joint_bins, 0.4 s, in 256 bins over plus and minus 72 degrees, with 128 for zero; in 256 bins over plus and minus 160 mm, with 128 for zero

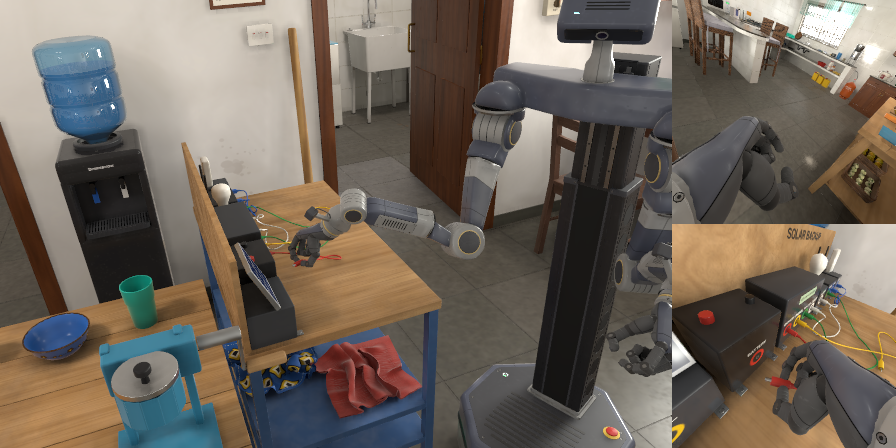R joints -4 37 41 82 -44 -71 65, 546 -488 72, 42 -4 -91, -10 -99 0, 0, tips 18 35 106, 22 56 108, 7 43 67, -9 40 59, -21 40 53. L joints 42 -7 -8 127 35 -68 33, 450 270 151, 58 -58 -57, -71 -70 0, 12, tips 17 -28 107, 18 -67 107, 6 -43 74, -10 -40 66, -22 -40 59. Torso joints 564. Base. Camera 1265 475 815, -59 -66 -46, -73 69 -6

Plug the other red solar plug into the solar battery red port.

131 136 127 109 105 123 161 0 128 125 130 127 130 130 128 128 126 127 129 126 128 129 127 128 128 128 128 128 128 128 34 128 128 128 128 128 128 128 128 128 128 128 128 128 128 128 128 128 128 128
